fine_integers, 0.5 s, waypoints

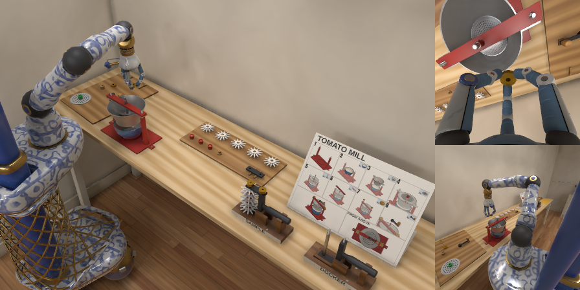R 394 -218 1025, 0 -1 -100, 95 30 0, 23, tips 0 -18 146, 17 10 146, -17 10 146. Base. Camera -927 -1212 1987, 71 32 -63, 40 -91 0
39376,-21801,102468,18515,25272,-74,2267,0,-1842,14585,1679,1039,14568,-1732,969,14558,0,0,0

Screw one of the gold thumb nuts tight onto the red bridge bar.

31257,-29944,103264,16154,26933,-194,767,0,-462,13917,-180,-16,13481,131,112,13643,5,15,1
